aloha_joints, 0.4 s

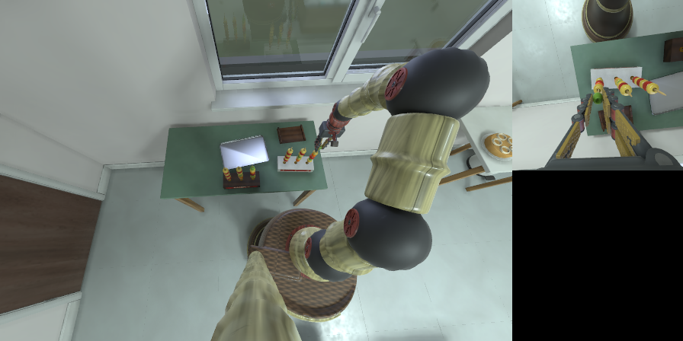R joints 4 12 40 97 0 31 -14, 534 -38 259, 0 0 -100, -16 99 0, 21. Torso joints 378. Base. Camera 33 201 1083, 35 6 -93, 18 -98 0
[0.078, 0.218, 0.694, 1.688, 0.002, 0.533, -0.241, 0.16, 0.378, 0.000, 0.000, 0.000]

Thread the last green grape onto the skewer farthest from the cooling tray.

[0.076, 0.273, 0.723, 1.662, 0.000, 0.476, -0.238, 0.26, 0.378, 0.000, 0.000, 0.000]
